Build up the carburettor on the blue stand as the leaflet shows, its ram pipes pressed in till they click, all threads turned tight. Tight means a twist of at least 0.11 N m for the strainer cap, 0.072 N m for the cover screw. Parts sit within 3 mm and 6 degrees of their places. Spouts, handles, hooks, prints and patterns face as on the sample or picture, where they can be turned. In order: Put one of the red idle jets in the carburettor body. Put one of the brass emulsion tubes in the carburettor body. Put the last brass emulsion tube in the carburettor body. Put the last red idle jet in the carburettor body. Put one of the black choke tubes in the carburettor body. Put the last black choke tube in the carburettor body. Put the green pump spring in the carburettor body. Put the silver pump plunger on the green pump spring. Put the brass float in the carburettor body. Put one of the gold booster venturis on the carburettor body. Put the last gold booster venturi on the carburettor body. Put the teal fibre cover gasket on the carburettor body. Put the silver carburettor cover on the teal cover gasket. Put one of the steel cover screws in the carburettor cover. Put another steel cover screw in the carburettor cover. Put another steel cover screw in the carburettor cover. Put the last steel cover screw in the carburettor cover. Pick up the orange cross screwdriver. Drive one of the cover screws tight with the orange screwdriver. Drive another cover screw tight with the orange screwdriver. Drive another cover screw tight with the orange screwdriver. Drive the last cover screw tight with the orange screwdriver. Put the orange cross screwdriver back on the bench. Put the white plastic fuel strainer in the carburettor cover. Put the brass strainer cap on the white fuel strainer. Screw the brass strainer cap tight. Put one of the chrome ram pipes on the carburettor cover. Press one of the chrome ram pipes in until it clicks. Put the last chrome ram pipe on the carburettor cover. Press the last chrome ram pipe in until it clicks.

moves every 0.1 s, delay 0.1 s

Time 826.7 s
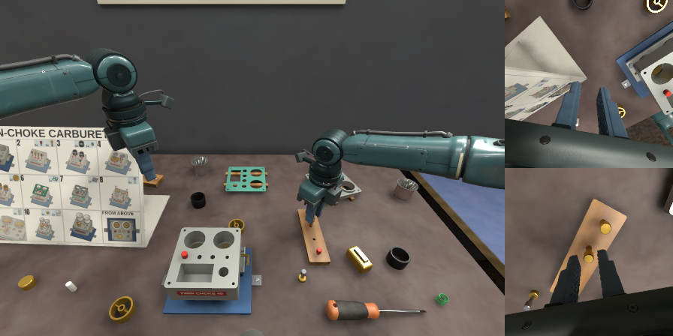C537 R542620354500600500576500565023e596544306 L443581352500600500565500424022e395529295 E500537

R500505500
R500503500
hold
hold
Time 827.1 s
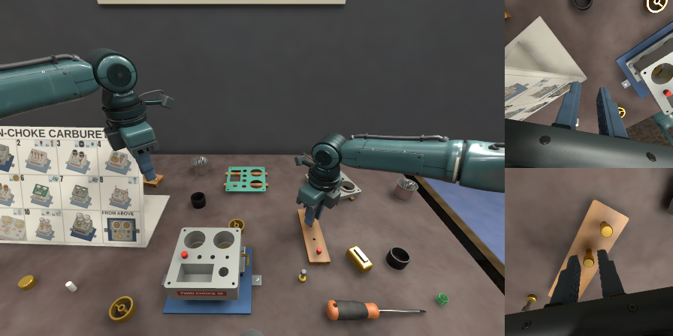C537 R542621354500600500576500565023e596545306 L443581352500600500565500424022e395529295 E500537

R500499500500500500486
hold
R500500500
hold
hold
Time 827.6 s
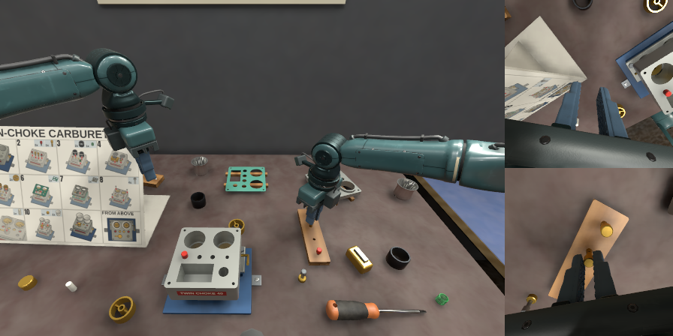C537 R542621354500600500576500565012e596545306 L443581352500600500565500424022e395529295 E500537

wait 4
R501501500
hold
hold
hold
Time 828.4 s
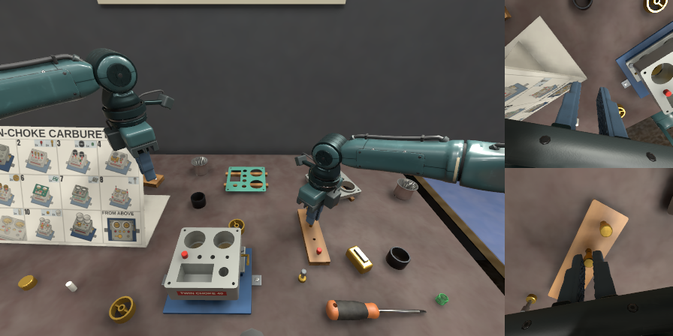C537 R542621354500600500576500565012e596545306 L443581352500600500565500424022e395529295 E500537

R500494500
R499486499
R495475498
R489469494e499482500
R476465486
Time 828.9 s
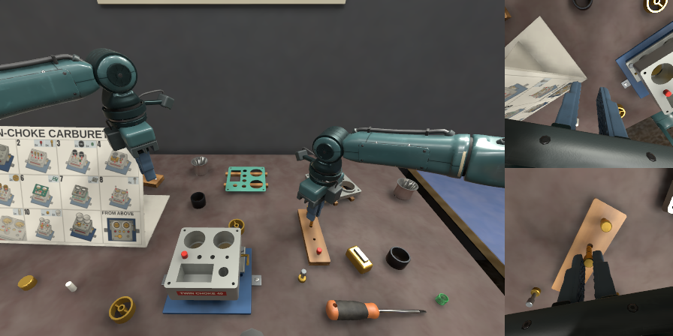C537 R540613354500600500576500565012e596540306 L443581352500600500565500424022e395529295 E500537

R463464478
R456466473
R453470472
R452472471e471481509
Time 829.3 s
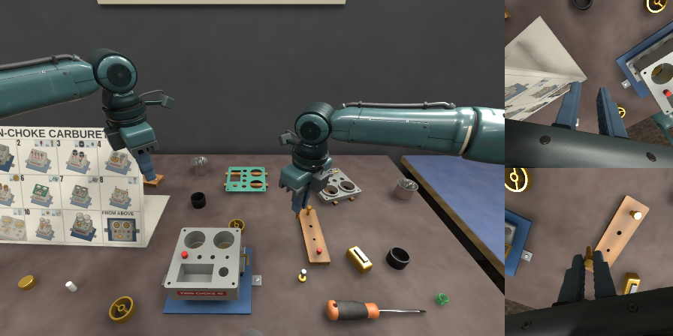C537 R524598344500600500576500565012e588533309 L443581352500600500565500424022e395529295 E500537

R452474470e468481508
R451476469e465484507
R450481468e461489507
R450492468e459493506
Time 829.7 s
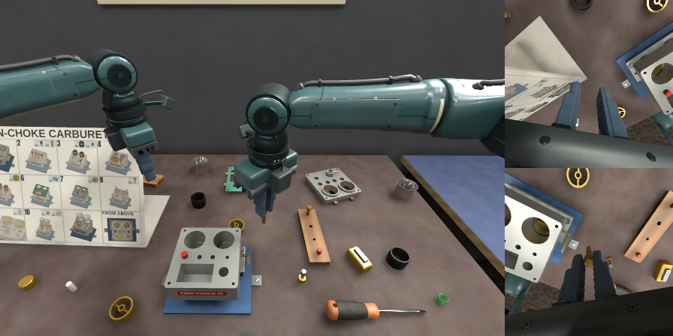C537 R502587330500600501576500565012e573525312 L443581352500600500565500424022e395529295 E500537

R452504469e457499505
R463515477e467504503
R477521486
R490519493499501500500
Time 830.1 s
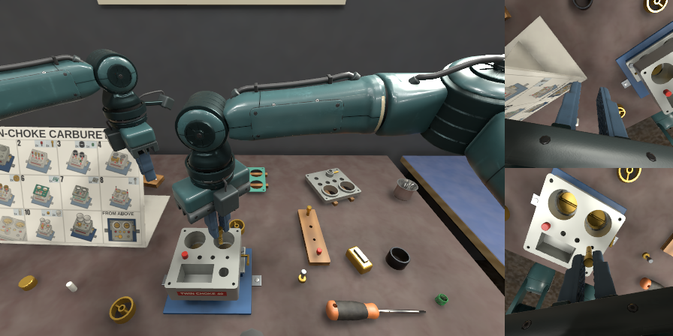C537 R484590318500600501576499565012e558526313 L443581352500600500565500424022e395529295 E500537

R497513498
hold
hold
hold
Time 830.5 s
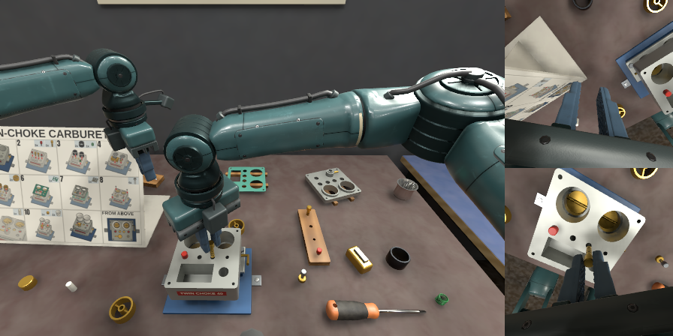C537 R482595317500600500577500564012e557528314 L443581352500600500565500424022e395529295 E500537

R500500500
R500501500
R500502501
R499503501
R499504500
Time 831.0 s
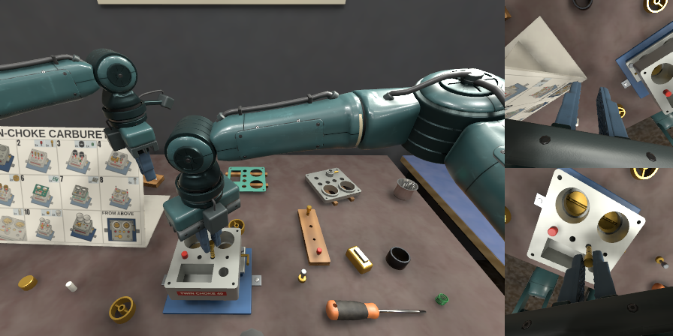C537 R482596318500600500577500564012e556529314 L443581352500600500565500424022e395529295 E500537

R500505500
R500505500
R500505500
R500505500
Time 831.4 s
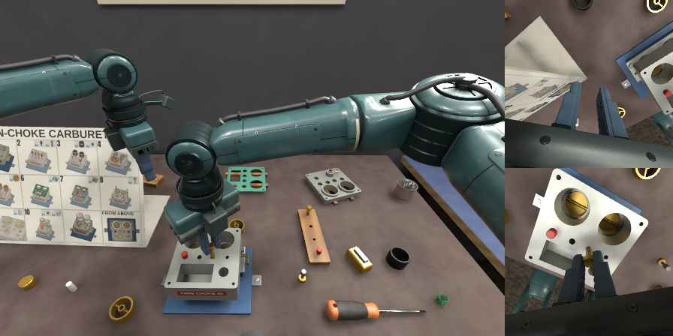C537 R482598318500600500577500564012e556530314 L443581352500600500565500424022e395529295 E500537

R500505500
R500505500
R500505500
R500505500
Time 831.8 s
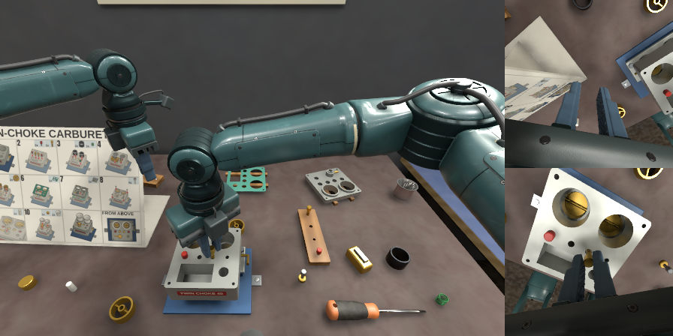C537 R482600318500600500577500564012e556531314 L443581352500600500565500424022e395529295 E500537

R500505500
R500505500
R500505500
R500505500
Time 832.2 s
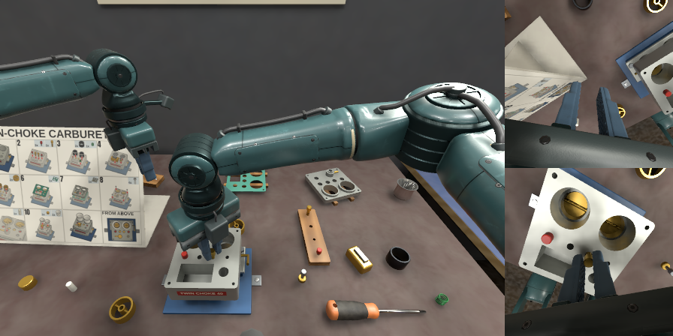C537 R482602318500600500577500564012e556533314 L443581352500600500565500424022e395529295 E500537

R500504500
R500504500
R500504500
hold
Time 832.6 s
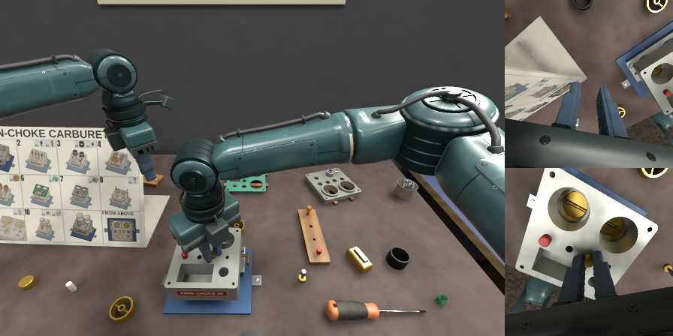C537 R482604318500600500577500564012e556534315 L443581352500600500565500424022e395529295 E500537

hold
R500501500500500500507
hold
hold
hold
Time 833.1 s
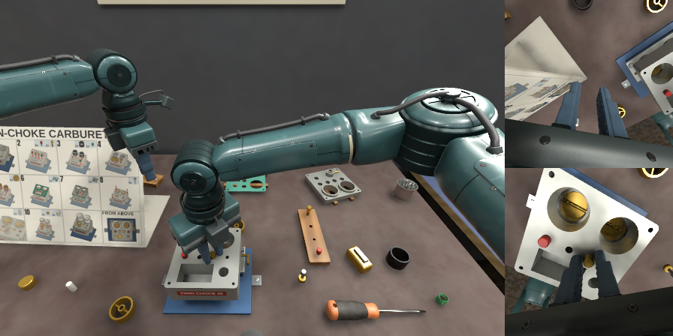C537 R482605318500600500577500564019e556534315 L443581352500600500565500424022e395529295 E500537

R500499500
R500494500
R501487501
R504480503500499500500
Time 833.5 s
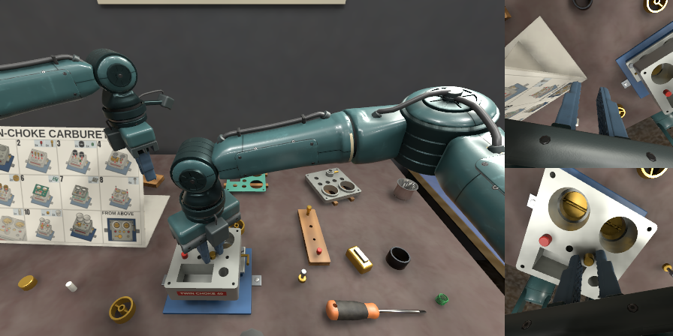C537 R482602318500600500577500564019e556533314 L443581352500600500565500424022e395529295 E500537

R509477507500497500500e510486498
R521478517500496500500e522486497
R532483526501495500504
R540494532500494500500
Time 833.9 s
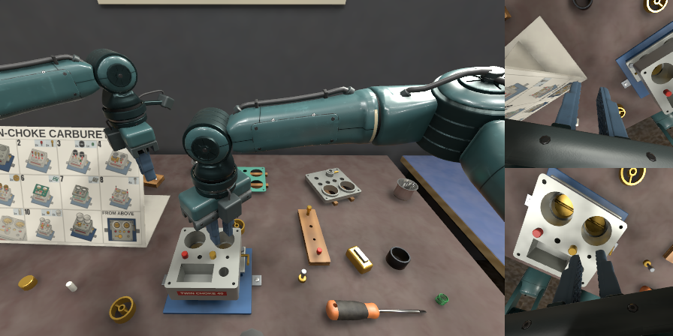C537 R491592325500600500573500568023e565527313 L443581352500600500565500424022e395529295 E500537

R544504535500493500500
R545513536500492500500
R544518535500492500500e529511495
R543522534501492499500e524511495
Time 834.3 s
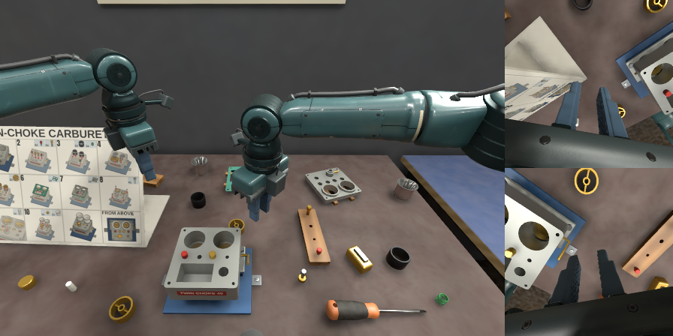C537 R511597340500600499564501576023e580532312 L443581352500600500565500424022e395529295 E500537

R542524533501491499500e521514495
R542524533501492500500e517515496
R542524533500493500500e514515496
R540521532500493500500e511513496
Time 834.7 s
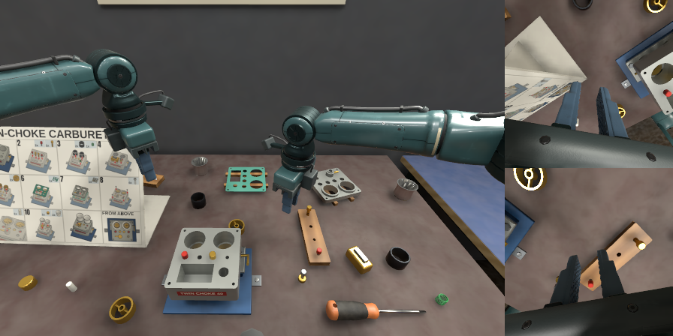C537 R529608355500600499555501584023e588539310 L443581352500600500565500424022e395529295 E500537

R535518529501494500500
R526513521501496499500
R516507513
R506503506
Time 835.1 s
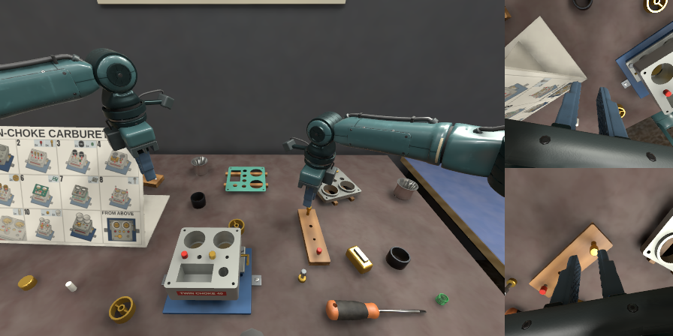C537 R541614365500600500549500587023e589543309 L443581352500600500565500424022e395529295 E500537

hold
R500499500
R500499500
hold
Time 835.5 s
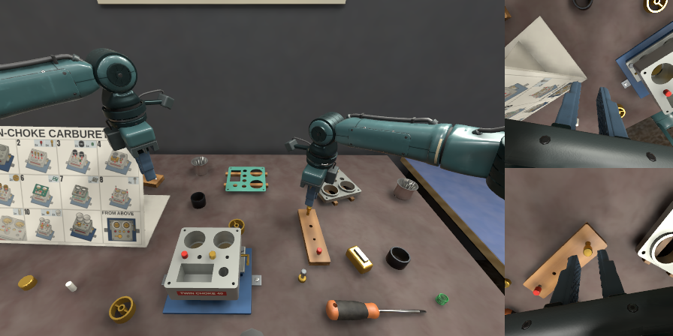C537 R542614365500600500549500587023e589543309 L443581352500600500565500424022e395529295 E500537

hold
R499505499
R499510499
R500513499
R500514499
